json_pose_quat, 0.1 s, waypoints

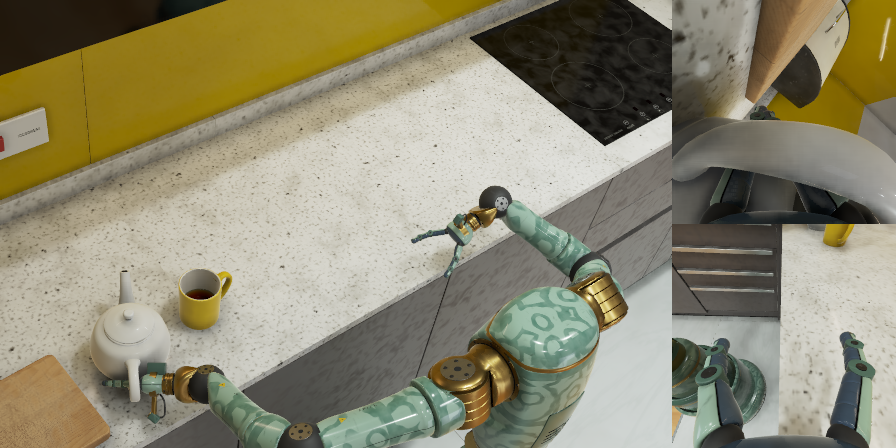R 355 -85 73, 2 90 -44, 100 3 9, 83, tips 0 -50 96, 0 49 97. L 454 584 55, 63 76 -16, -35 47 81, 0, tips 0 -13 96, 0 -19 104. Camera -400 984 1508, 47 -49 -73, -61 -78 12
{"right": {"position": [0.355, -0.085, 0.073], "rotation": [0.350, -0.576, -0.625, -0.394], "gripper": 0.083, "thumb": [0.000, -0.050, 0.096], "index": [0.000, 0.049, 0.097]}, "left": {"position": [0.454, 0.584, 0.055], "rotation": [0.393, 0.034, 0.760, 0.516], "gripper": 0.000, "thumb": [0.000, -0.013, 0.096], "index": [0.000, -0.019, 0.104]}}

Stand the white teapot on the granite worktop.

{"right": {"rotation": [0.350, -0.575, -0.625, -0.395]}, "left": {"position": [0.447, 0.579, 0.062], "rotation": [0.357, 0.030, 0.751, 0.555], "thumb": [0.000, -0.024, 0.087], "index": [0.000, 0.000, 0.101]}}
